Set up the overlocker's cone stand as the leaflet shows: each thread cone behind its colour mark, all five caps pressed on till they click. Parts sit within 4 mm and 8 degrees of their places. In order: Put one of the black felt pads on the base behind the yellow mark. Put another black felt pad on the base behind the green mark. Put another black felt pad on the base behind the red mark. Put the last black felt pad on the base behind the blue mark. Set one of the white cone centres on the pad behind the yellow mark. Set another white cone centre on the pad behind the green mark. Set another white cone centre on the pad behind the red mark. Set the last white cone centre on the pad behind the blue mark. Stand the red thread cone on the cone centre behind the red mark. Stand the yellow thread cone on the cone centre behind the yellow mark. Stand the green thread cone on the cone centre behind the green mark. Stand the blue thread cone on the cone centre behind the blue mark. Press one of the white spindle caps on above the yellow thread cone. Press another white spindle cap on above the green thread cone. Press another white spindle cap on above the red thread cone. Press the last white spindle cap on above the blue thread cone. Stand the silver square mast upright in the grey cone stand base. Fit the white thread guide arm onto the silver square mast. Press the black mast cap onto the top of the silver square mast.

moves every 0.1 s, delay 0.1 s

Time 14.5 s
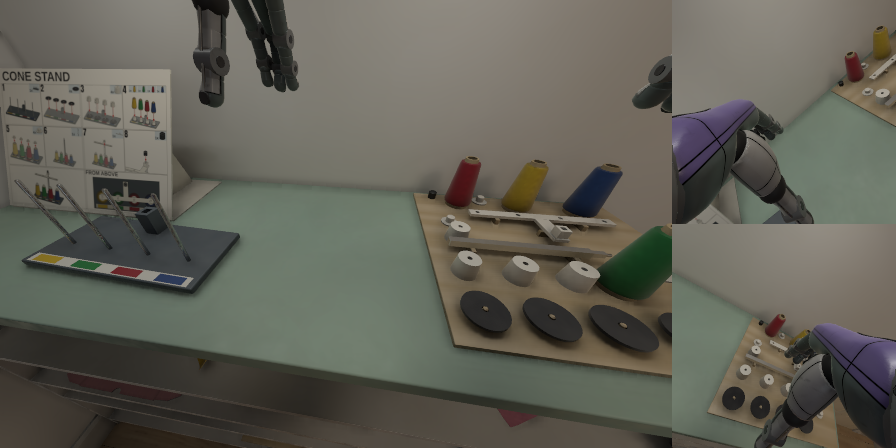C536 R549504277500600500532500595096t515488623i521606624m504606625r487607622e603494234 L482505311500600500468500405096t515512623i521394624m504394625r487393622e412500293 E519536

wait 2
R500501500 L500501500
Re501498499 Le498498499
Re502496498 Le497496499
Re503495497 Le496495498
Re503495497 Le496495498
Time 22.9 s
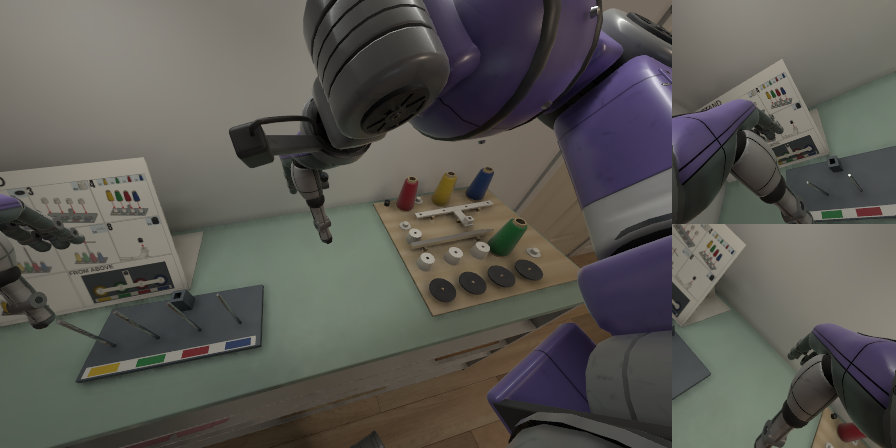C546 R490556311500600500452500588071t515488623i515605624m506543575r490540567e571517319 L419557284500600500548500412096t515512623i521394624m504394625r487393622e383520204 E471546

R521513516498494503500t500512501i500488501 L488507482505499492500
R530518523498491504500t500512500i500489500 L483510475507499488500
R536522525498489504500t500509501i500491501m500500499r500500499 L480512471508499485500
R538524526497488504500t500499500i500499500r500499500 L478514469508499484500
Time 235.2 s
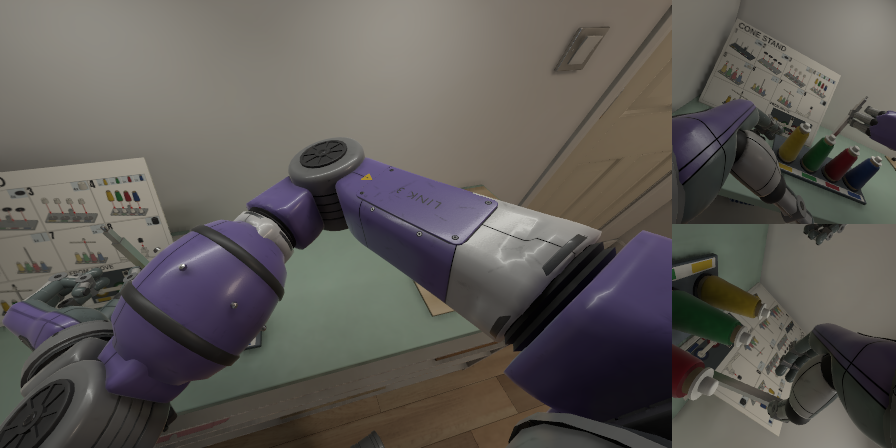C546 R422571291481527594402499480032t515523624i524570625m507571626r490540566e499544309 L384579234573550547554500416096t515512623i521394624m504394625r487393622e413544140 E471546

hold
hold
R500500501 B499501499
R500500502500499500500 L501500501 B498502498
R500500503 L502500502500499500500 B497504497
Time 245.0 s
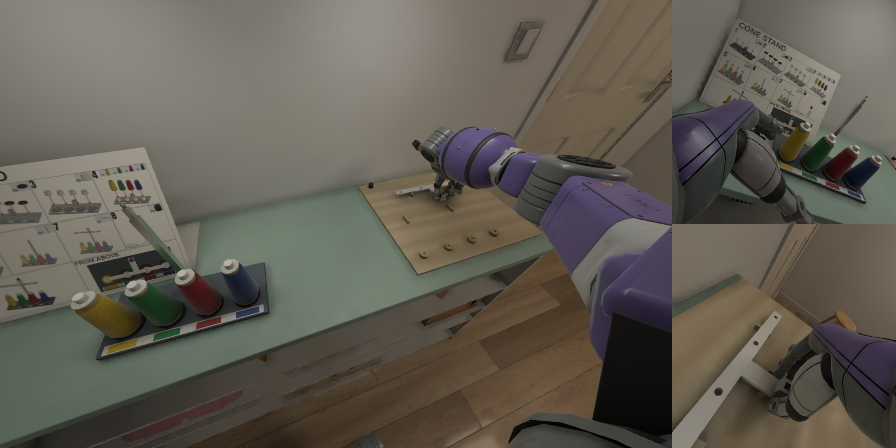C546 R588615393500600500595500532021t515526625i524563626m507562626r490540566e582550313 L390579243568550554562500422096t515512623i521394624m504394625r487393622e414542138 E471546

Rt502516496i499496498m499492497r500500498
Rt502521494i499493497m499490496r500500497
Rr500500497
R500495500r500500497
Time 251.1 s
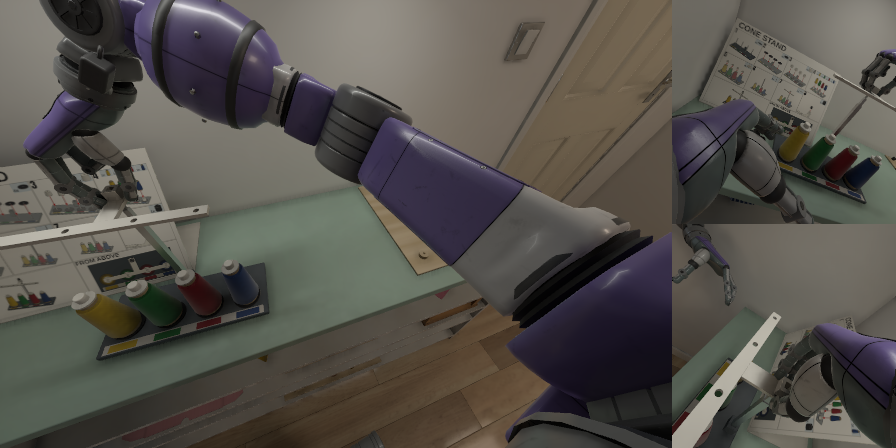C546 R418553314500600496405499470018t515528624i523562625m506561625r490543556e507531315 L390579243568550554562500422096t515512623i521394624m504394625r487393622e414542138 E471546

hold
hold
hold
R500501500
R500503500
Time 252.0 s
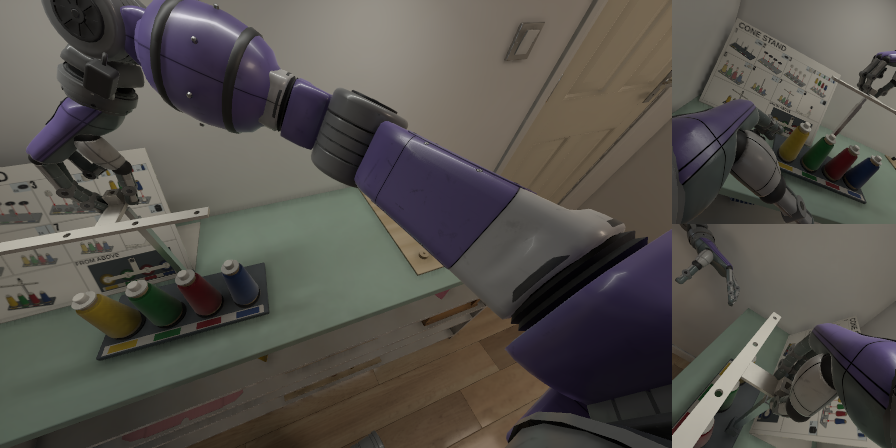C546 R417554314501600495405499468018t515528624i523562625m506561625r490543556e507532315 L390580243568550554562500422096t515512623i521394624m504394625r487393622e414542138 E471546

R500506500
R500505500
R500506500
R500506500
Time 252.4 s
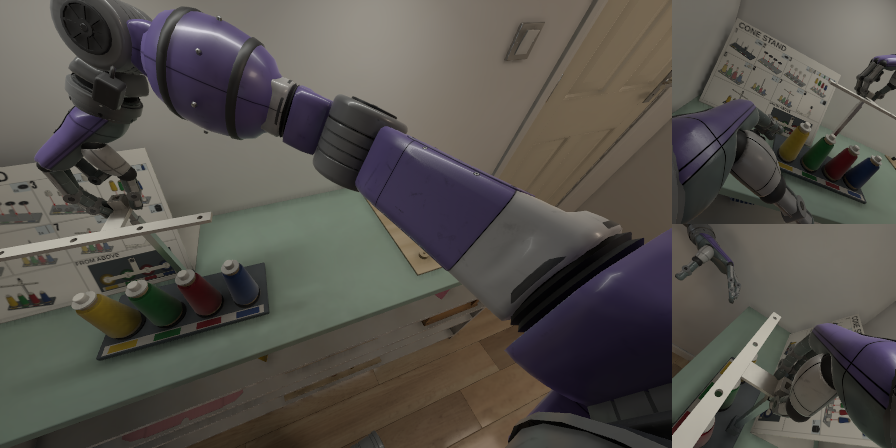C546 R417557314501600495405499468018t515528624i523562625m506561625r490543556e507534315 L390580243568550554562500422096t515512623i521394624m504394625r487393622e414542138 E471546

R500506500
R500505500
R500505500
R500506500
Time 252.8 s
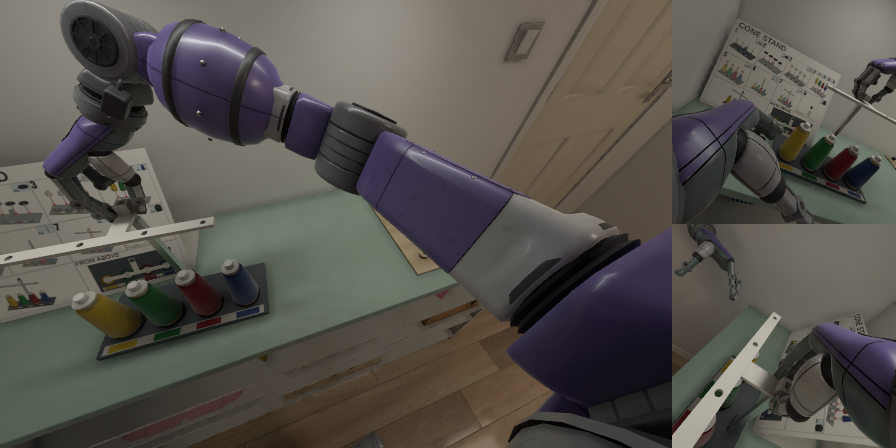C546 R417560314501600495405499468018t515528624i523562625m506561625r490543556e508535315 L390580243568550554562500422096t515512623i521394624m504394625r487393622e414542138 E471546

R500506500
R500506500
R500505500
R501503500
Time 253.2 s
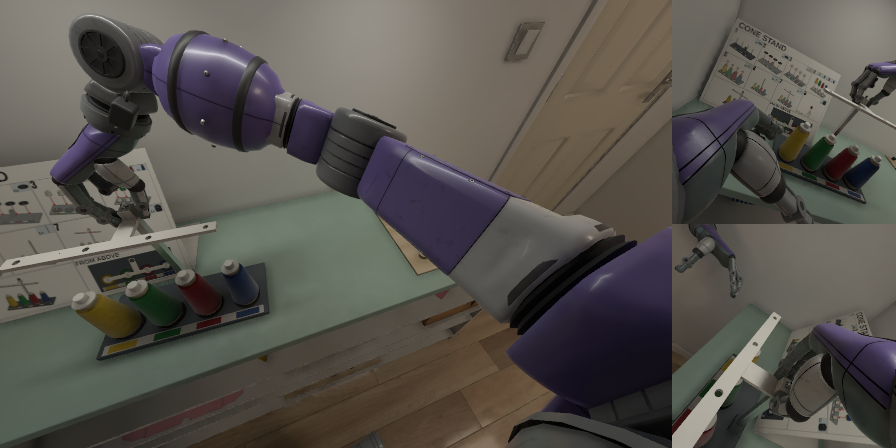C546 R417562314501600495405499468018t515528624i523562625m506561625r490543556e508537315 L390580243568550554562500422096t515512623i521394624m504394625r487393622e414542138 E471546

hold
R500501500
hold
Rt500515496i499493498m500492497
Rt500505499i500498499m500497499
Rt500499500i500501500m500501500
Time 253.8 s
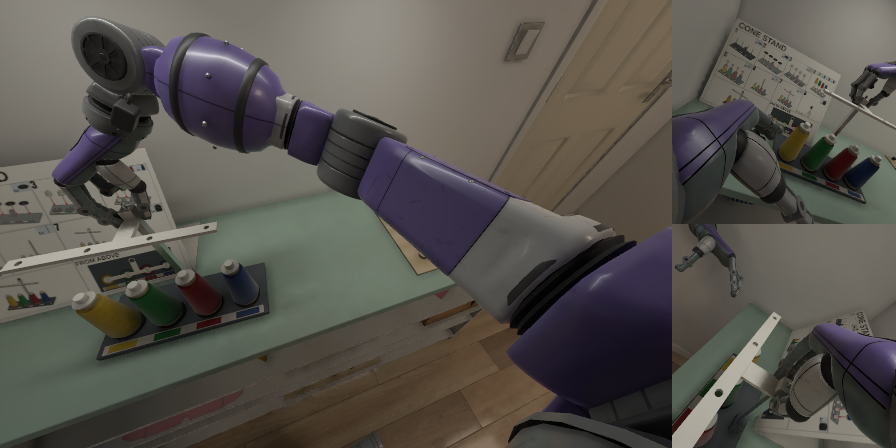C546 R417563314501600495405499468019t515528624i523562625m506561625r490543556e508537315 L390580243568550554562500422096t515512623i521394624m504394625r487393622e414542138 E471546

Rt500499500i500502500m500501500
Rt500499500i500502500m500502500
Rt500498500i500502500m500502500
Rt500495500i500505500m500507500r500499502
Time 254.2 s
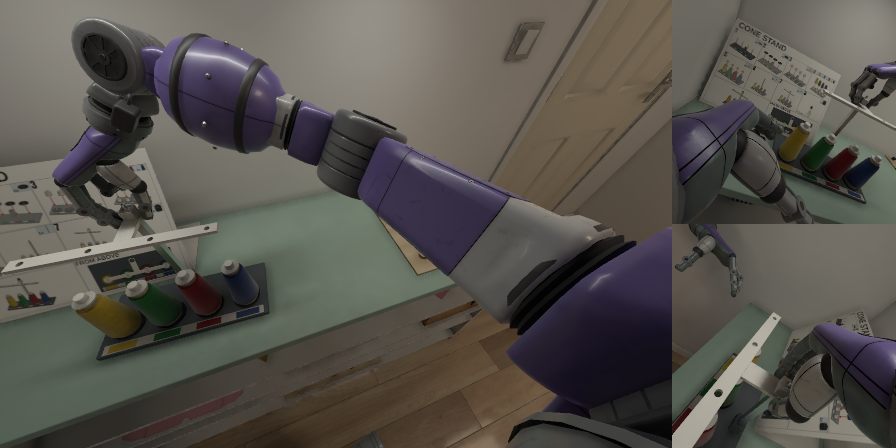C546 R417563314501600495405499468023t515526624i523564625m506563626r490543556e508537315 L390580243568550554562500422096t515512623i521394624m504394625r487393622e414542138 E471546

Rt500494500i500507501m500509500r500499505
Rt500497500r500497506
Ri500503500r500498506
Rr500499505
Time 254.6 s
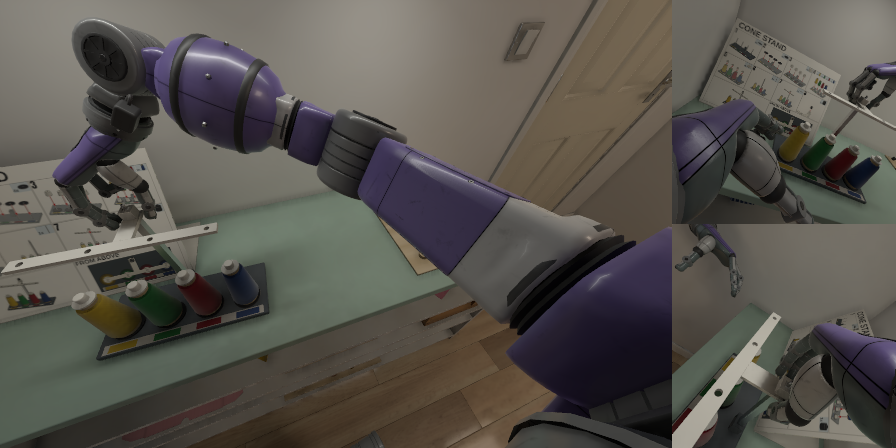C546 R417563314501600495405499468036t514521624i523571626m506572626r490541560e508537315 L390579243568550554562500422096t515512623i521394624m504394625r487393622e414542138 E471546

hold
R500498500r500500502
R500488500
R500476500
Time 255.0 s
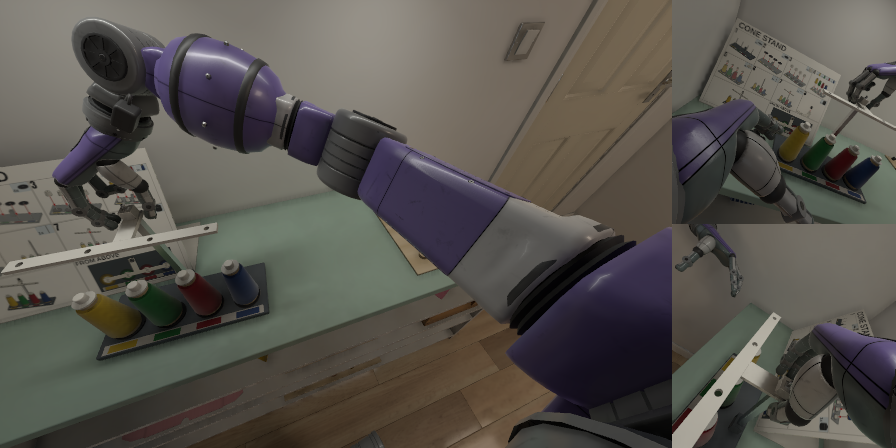C546 R417563314501600495405499468036t514521624i523572625m506573626r490540565e508537315 L390579243568550554562500422096t515512623i521394624m504394625r487393622e414542138 E471546

R503464502500502500500
R508461506500504500500e504474503
R520478517500510500500m500499500
R531502527501516500500
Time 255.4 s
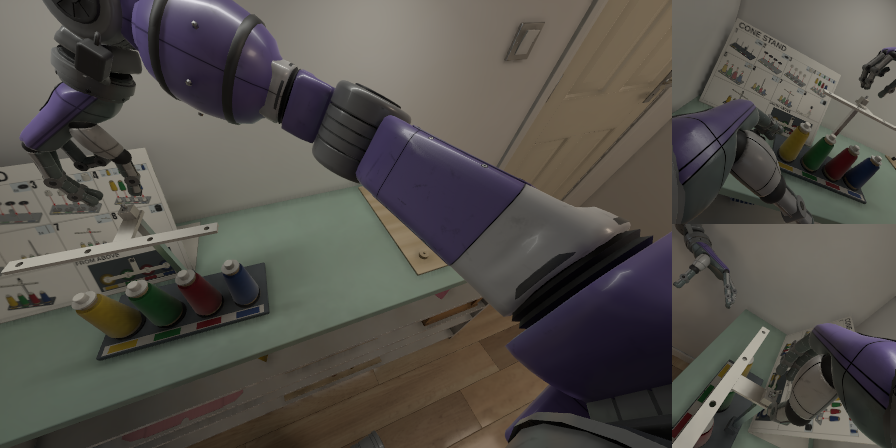C546 R419549315501600495404499471036t514521624i523572625m506573626r490540566e508529315 L390579243568550554562500422096t515512623i521394624m504394625r487393622e414542138 E471546

R536514531500518500500
R536516530500518500500
R535516529500519500500
R535516530500519500500
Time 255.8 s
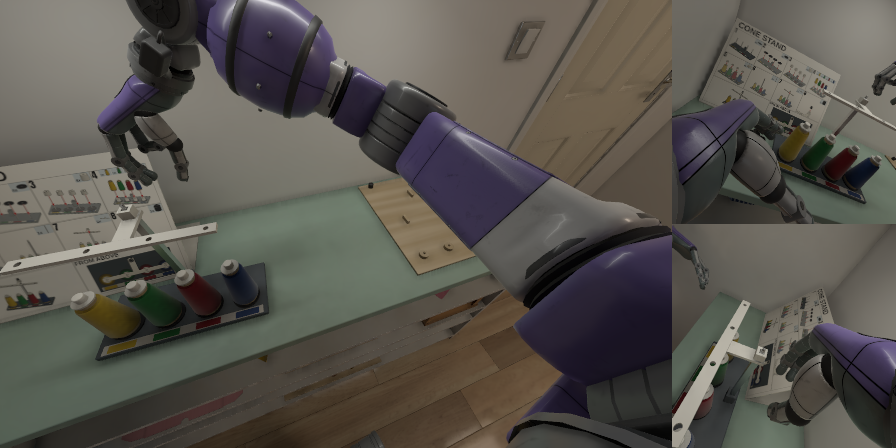C546 R433552327499600496400499496036t514521624i523572625m506572626r490540566e525532322 L390579243568550554562500422096t515512623i521394624m504394625r487393622e414542138 E471546

R536516531500518499500
R536516531500518499500e537505503
R536516530501519500500
R537516531501519499500
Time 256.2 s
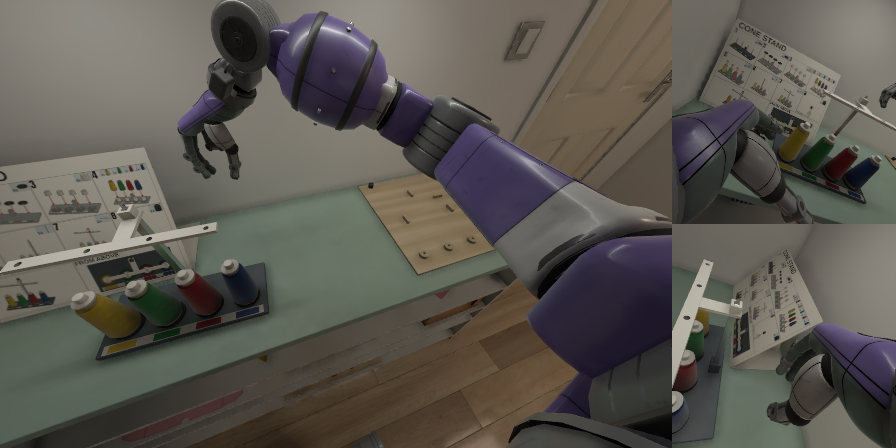C546 R449559341498600496403499524036t514521624i523572625m506572626r490540566e541537324 L390579243568550554562500422096t515512623i521394624m504394625r487393622e414542138 E471546

R536516530500518499500
R535516530500518500500
R536517531500519500500
R536516530500519499500
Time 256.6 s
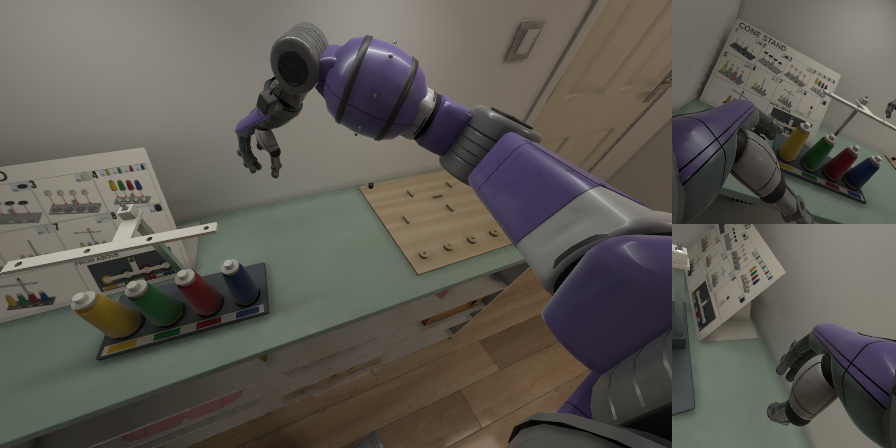C546 R465566354498600498414499550036t514521624i523572625m506572626r490540566e556540323 L390579243568550554562500422096t515512623i521394624m504394625r487393622e414542138 E471546

R536516531501519499500e523501495
R535516531501519499500
R536516531501519499500
R536516530500519500500
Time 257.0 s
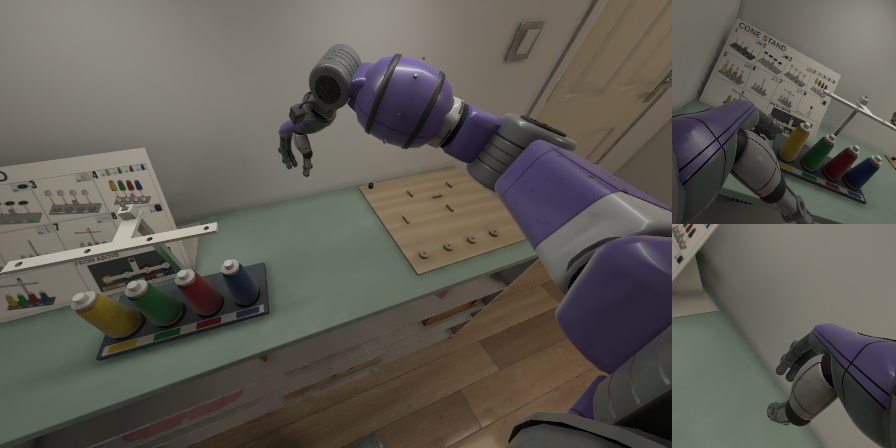C546 R480573367498600499431500573036t514521624i523572625m506572626r490540566e565541321 L390579243568550554562500422096t515512623i521394624m504394625r487393622e414542138 E471546

R535516530500518500500
R535516530501518499500
R536516530501519499500
R535515530500519499500e505501498
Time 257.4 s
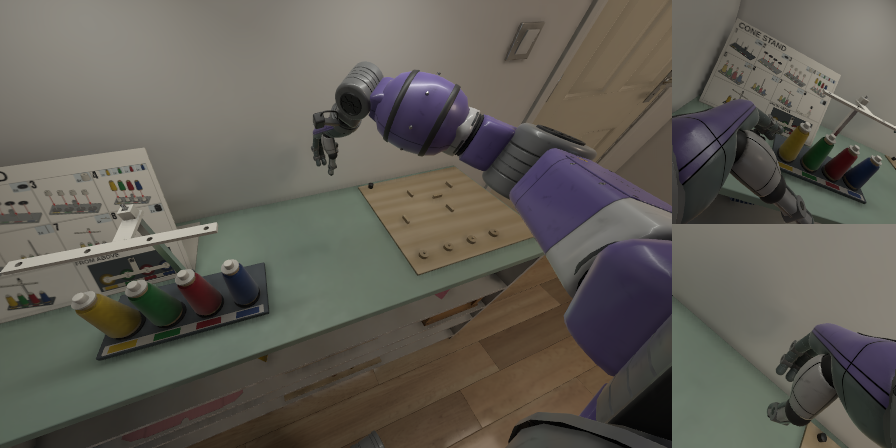C546 R496580380498600499454500589036t514521624i523572625m506572626r490540566e571544319 L390579243568550554562500422096t515512623i521394624m504394625r487393622e414542138 E471546

R536516531500519499500e503500499
R536516531501519499500e501502499
R535516530501518499500e498503500
R536516531500519500500
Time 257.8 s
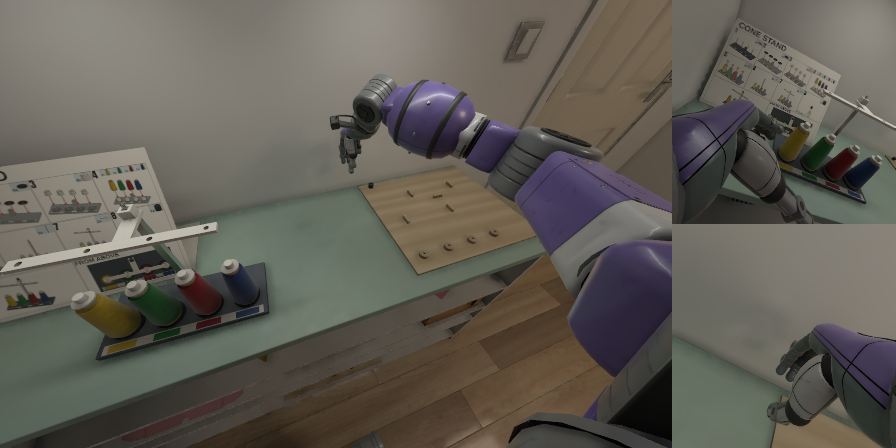C546 R512587394499600500481500598036t514521624i523572625m506572626r490540566e572544319 L390579243568550554562500422096t515512623i521394624m504394625r487393622e414542138 E471546

R535516530500519500500
R534518530501518499500
R528527525501515499500
R521535518501511499500
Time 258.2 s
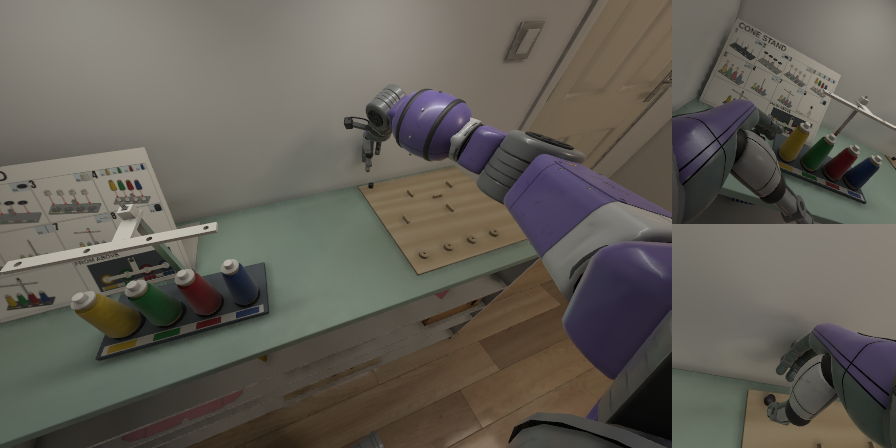C546 R527594407499600500509501600036t514521624i523572625m506572626r490540566e568546320 L390579243568550554562500422096t515512623i521394624m504394625r487393622e414542138 E471546

R511534510501506499500m500502500
R502527505
R498517503i501504500m501504500
R497507502499499500500i501505500
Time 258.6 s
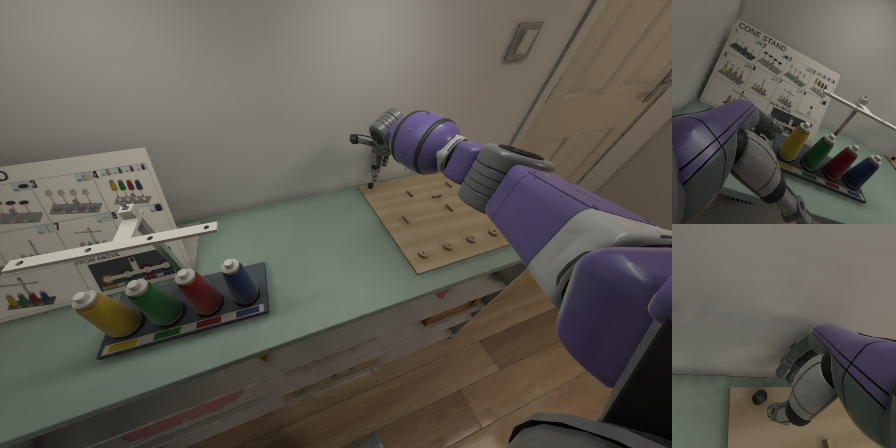C546 R534607412500600501520499598033t514521624i523569625m506570625r490540566e563551320 L390579243568550554562500422096t515512623i521394624m504394625r487393622e414542139 E471546

hold
Ri502506501m501504500
R496503503i502506501m501504500
R494511502i502506501m501505500
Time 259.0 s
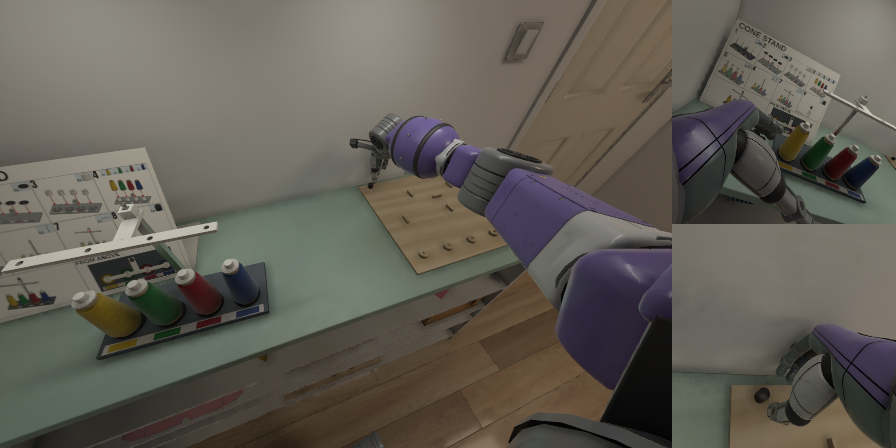C546 R534608412500600502521498598034t514521624i523570625m506571625r490540566e563552320 L390579243568550554562500422096t515512623i521394624m504394625r487393622e414542139 E471546

R491519501i502506500
R491522501m501505500
R493517502
R494512503i501506500
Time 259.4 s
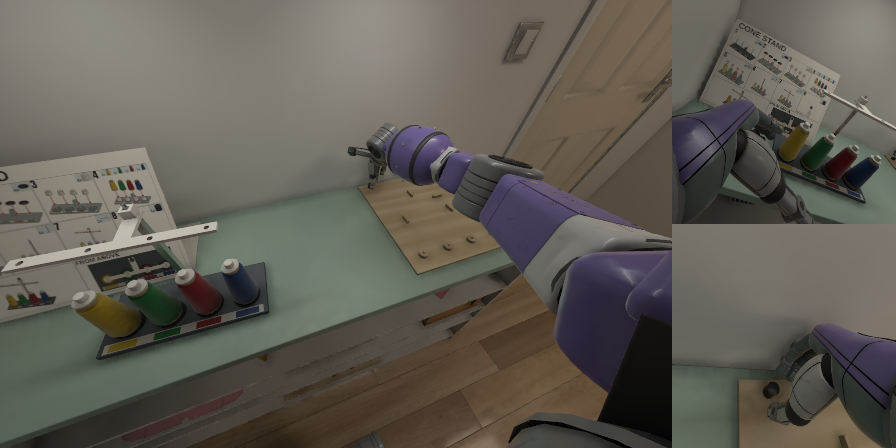C546 R533614411500600502522498598036t514521624i524571626m506572625r490540566e562554320 L390579243568550554562500422096t515512623i521394624m504394625r487393622e414542139 E471546

hold
hold
hold
R496502500497505503500
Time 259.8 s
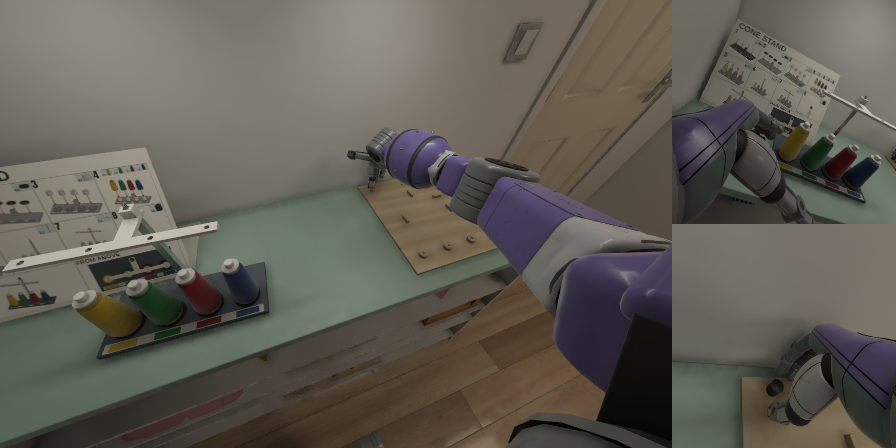C546 R533616411500600503522497598036t514521624i524571625m506572625r490540566e561555320 L390579243568550554562500422096t515512623i521394624m504394625r487393622e414542139 E471546

R497501497498512506500e500497501
R499501498499515506500i501505500m501502501
R500500499500516505500m500498501
R499500500501517505500i500500499m499497500
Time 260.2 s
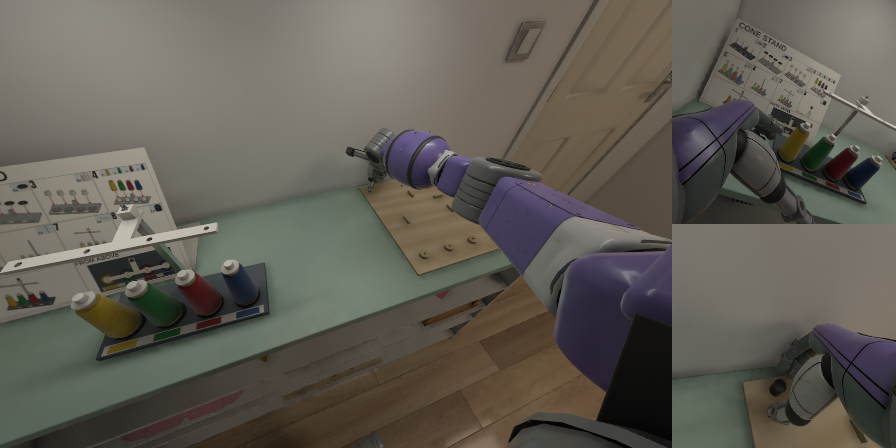C546 R532616410493600505539499592041t514521624i525577626m507576626r490540566e562555319 L390579243568550554562500422096t515512623i521394624m504394625r487393622e414542138 E471546

R499501501502517505500i499496500
R499501501502517504500i499496500m500498499
R499501501502516503500i499496500m500499500
R499500500501510502500i500498500
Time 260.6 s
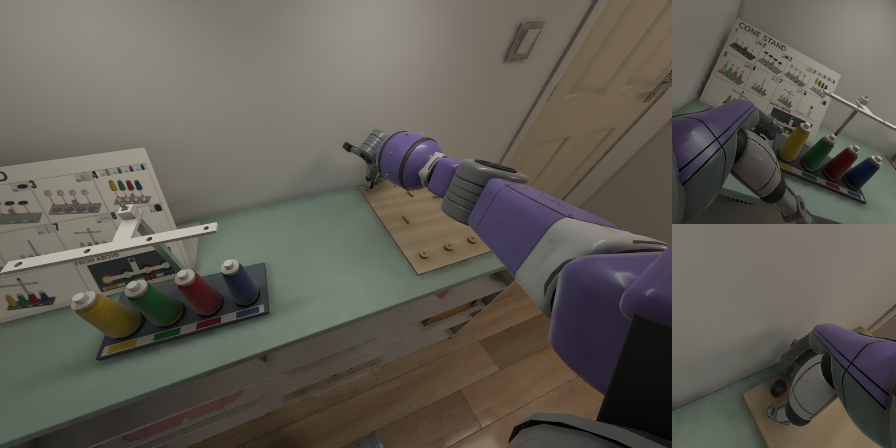C546 R532617411488599510561500579037t514521624i524574625m507573625r490540566e558556319 L390579243568550554562500422096t515512623i521394624m504394625r487393622e414542138 E471546

R500500500501504501500
hold
hold
Rt501503500i500497500m500497500
Rt501505500i500495500m500495500
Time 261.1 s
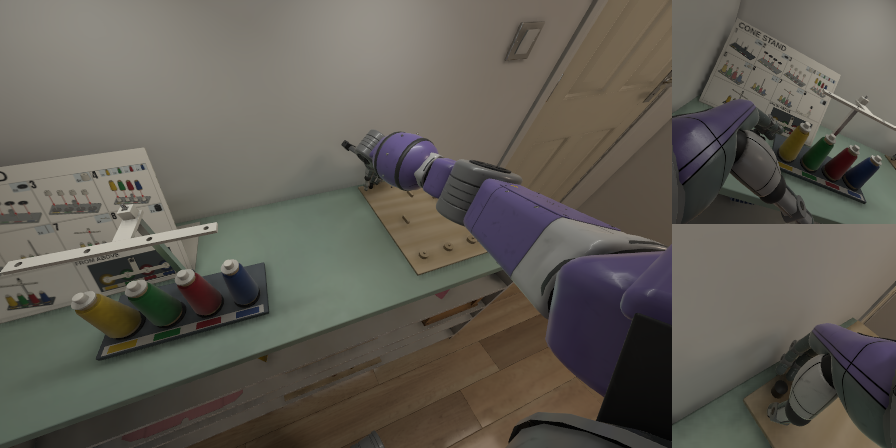C546 R532617411487598512566500575036t514521624i524572625m506573625r490540566e556556320 L390579243568550554562500422096t515512623i521394624m504394625r487393622e414542138 E471546

Rt500505500i500495500m500495500
Rt500505500i500495500m500495500
Rt500505500i500495500m500495500
Rt500505500i500495500m500495500
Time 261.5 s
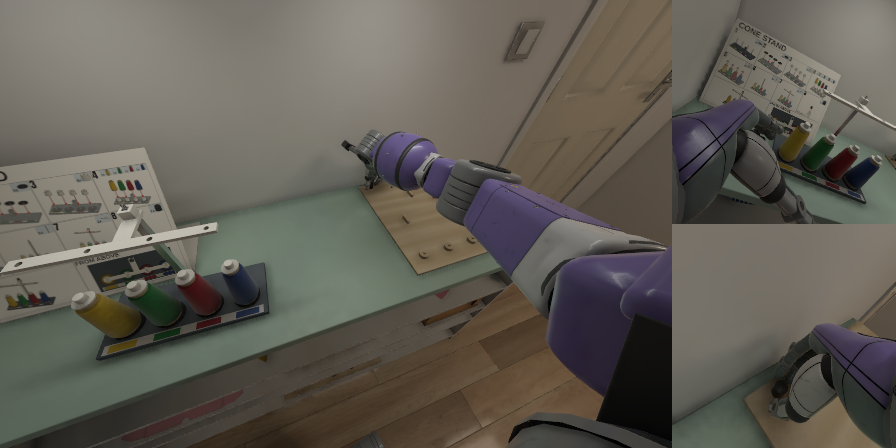C546 R532617411487598512566500575025t515526624i524566625m506567625r490540566e556556320 L390579243568550554562500422096t515512623i521394624m504394625r487393622e414542138 E471546

Rt500505500i500495500m500495500
Rt500504500i500495500m500495500
Rt500505500i500495500m500494500
Rt500500499m500497500
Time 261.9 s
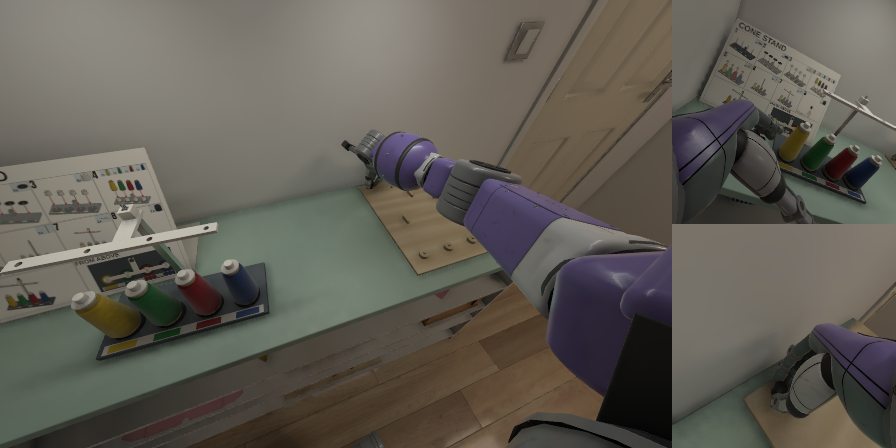C546 R532617411487598512566500575013t515532625i524560626m506561626r490540566e556556320 L390579243568550554562500422096t515512623i521394624m504394625r487393622e414542138 E471546

Rt500506498i499498499m500498498
Rt501512496i499496498m500496497r500500497
Rt502517495i499495498m499494497
Rt502515496i499494498r500500497
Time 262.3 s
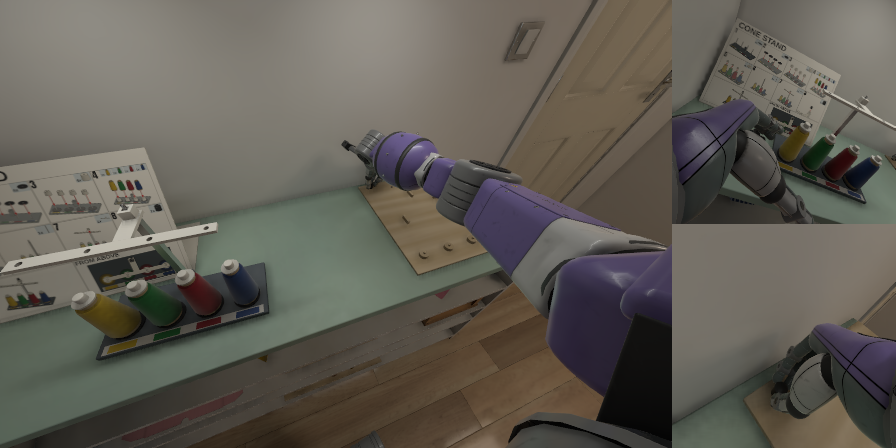C546 R532617411487598512566500575011t515533624i524559625m506559625r490540565e556556320 L390579243568550554562500422096t515512623i521394624m504394625r487393622e414542138 E471546

R499498500i498493498r500500497
R499490500t501513496m500493497
R500480500i498492497r500500497
R500467499499499500500
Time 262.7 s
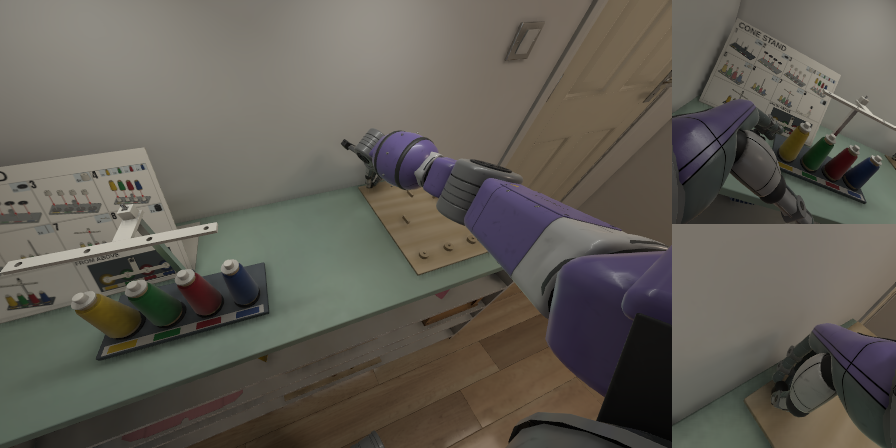C546 R532615411487598512566500575010t515534624i524559626m506559625r490540561e556556320 L390579243568550554562500422096t515512623i521394624m504394625r487393622e414542138 E471546

R497457497499498500500r500501497e513481503
R486456488500493500500
R475460479500488500500
R468468473499485500500r500501499
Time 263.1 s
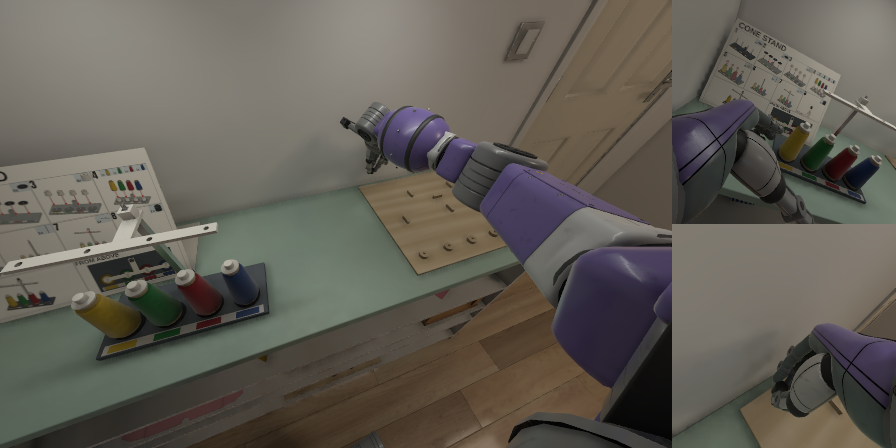C546 R529598409486598511563500578010t515534624i524559625m506559625r490541558e563549320 L390579243568550554562500422096t515512623i521394624m504394625r487393622e414542138 E471546

R464473470499483500500
R461477467500481500500e510493499
R461480467500481500500r500501499
R460482466499480500500
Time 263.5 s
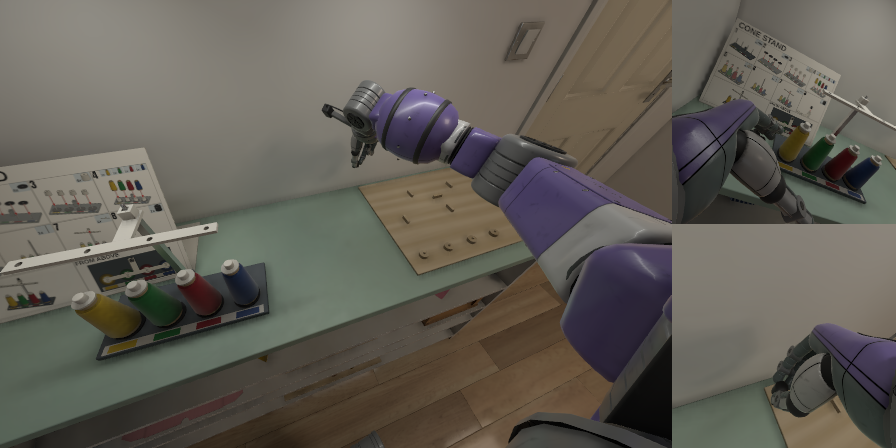C546 R514586396484598508542499591010t515534624i524559625m506559625r490542557e568546319 L390579243568550554562500422096t515512623i521394624m504394625r487393622e414542138 E471546

R459482467499480500500
R459483467499481500500
R460483467499481500500e492494503
R460483466499481500500
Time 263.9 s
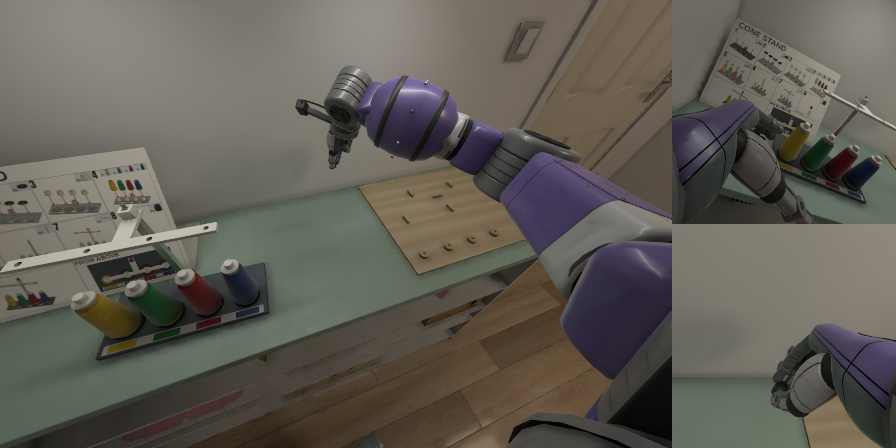C546 R497578381483599503514499599010t515534624i524559625m506559625r490543556e567545320 L390579243568550554562500422096t515512623i521394624m504394625r487393622e414542138 E471546

R460482467499481501500
R460483467499481501500
R460483467500480500500
R460482467500480500500e479492505
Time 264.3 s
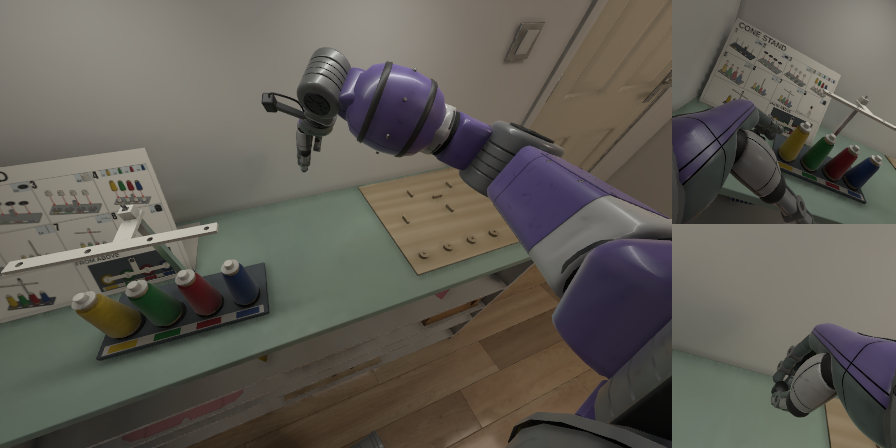C546 R479571367483598497486500599010t515534624i524559625m506559625r490543556e561543322 L390580243568550554562500422096t515512623i521394624m504394625r487393622e414542138 E471546

R461483468500482500500e478491505
R461482467500481500500e475492504
R461483467499481500500e472493503
R459482467499481501500e470491502
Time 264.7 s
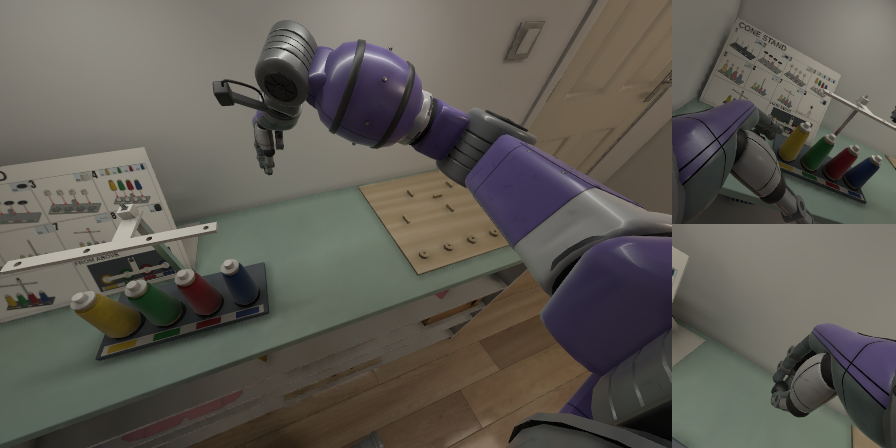C546 R462563352485599493458500591010t515534624i524559625m506559625r490543556e551540324 L390579243568550554562500422096t515512623i521394624m504394625r487393622e414542138 E471546

R459483467500481501500
R461482467500481500500
R461483467500481500500
R460484467500481500500
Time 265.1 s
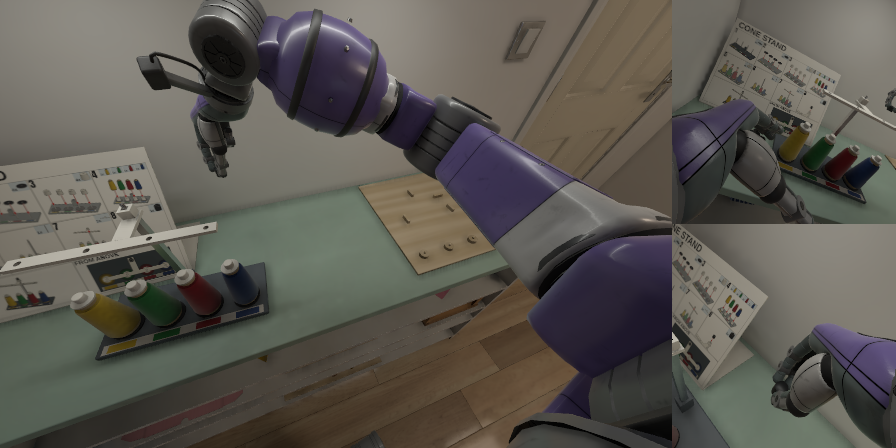C546 R447556340487599489437500577010t515534624i524559625m506559625r490543556e538536324 L390579243568550554562500422096t515512623i521394624m504394625r487393622e414542138 E471546

R461485467500482501500
R461488467500482501500
R463492469500482500500
R471500476500486500500e474496490
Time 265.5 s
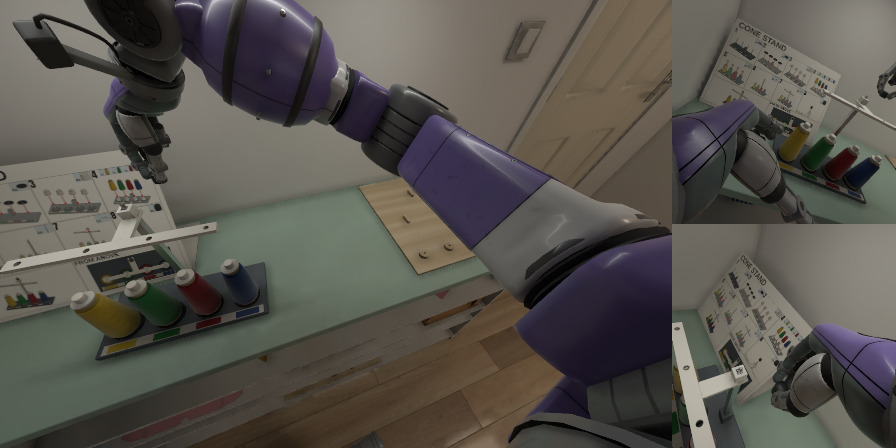C546 R428549323491599486416500554010t515534624i524559625m506559625r490543556e521532321 L390579243568550554562500422096t515512623i521394624m504394625r487393622e414542138 E471546

R481505485500491501500e486499494
R491506493
hold
hold
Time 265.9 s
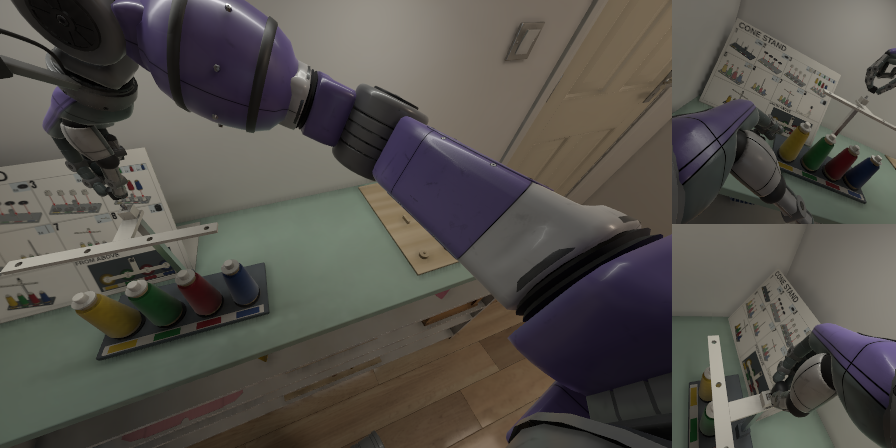C546 R419550316493599485409500540010t515534624i524559625m506559625r490543556e513532318 L390579243568550554562500422096t515512623i521394624m504394625r487393622e414542138 E471546

hold
R500500499
R500500498502500502500t500512496
R500500497503500502500
R500501497503500502500
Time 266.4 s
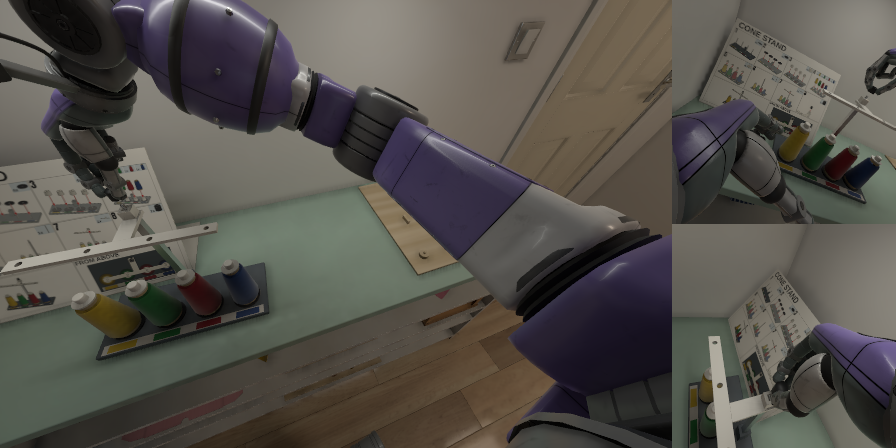C546 R418550315492599486409498541010t515534624i524559625m506559625r490543556e514532318 L390579243568550554562500422096t515512623i521394624m504394625r487393622e414542138 E471546

R500502497502500502500
R500504499501500501500
R500505500
R500506500
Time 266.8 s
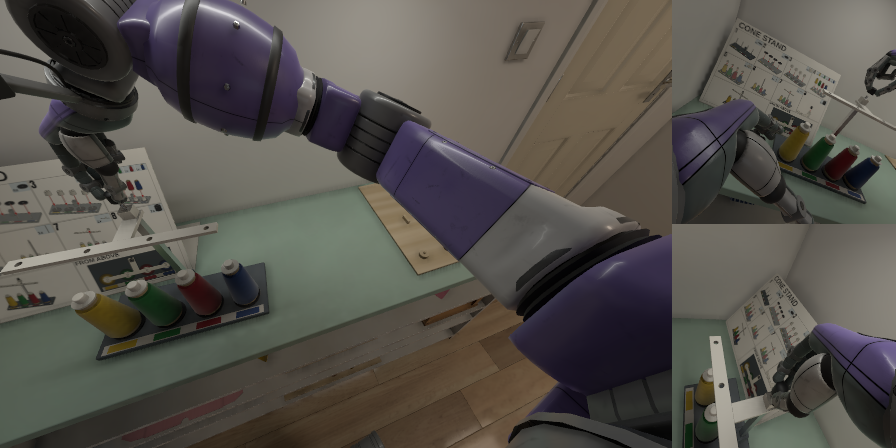C546 R418551315489599489409495541010t514534624i523558625m506559625r490543556e515533319 L390579243568550554562500422096t515512623i521394624m504394625r487393622e414542138 E471546

R500506500
R500506500
R500505500
R500506500
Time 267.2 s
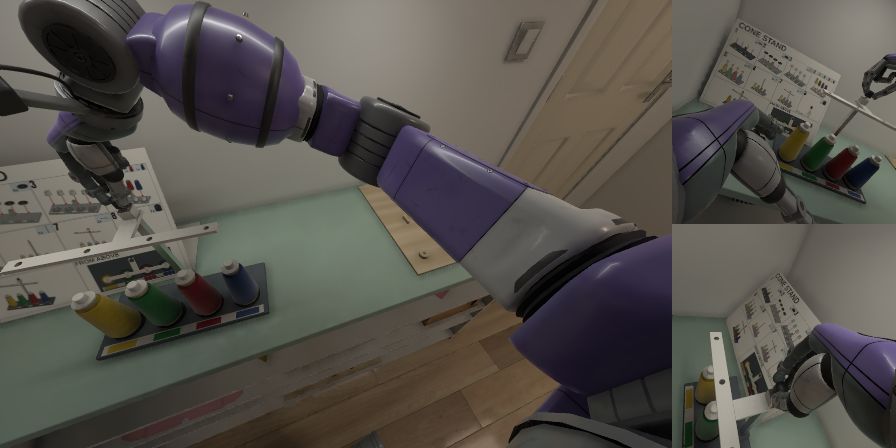C546 R418554315490599489409495540010t514534624i523558625m506559625r490543556e515535319 L390579243568550554562500422096t515512623i521394624m504394625r487393622e414542138 E471546

R500506500
R500507500
R500508500t502513496i499493498
R500507500500500499500
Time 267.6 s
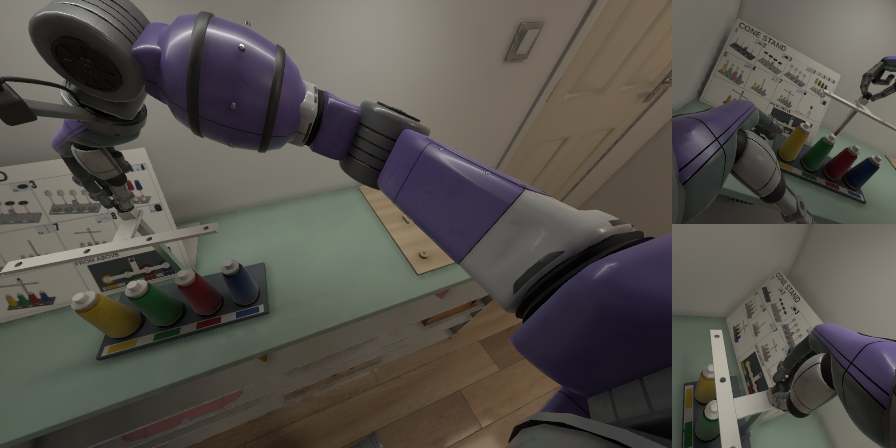C546 R418555315489599489409494540010t514534624i523558625m506559625r490543556e515536319 L390579243568550554562500422096t515512623i521394624m504394625r487393622e414542138 E471546

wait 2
Rt501508498i499496499m500496499
R500504501t500502500i500499500m500499500
Rt500499500i500501500m500501500
R500502500t500499500i500501500m500501500
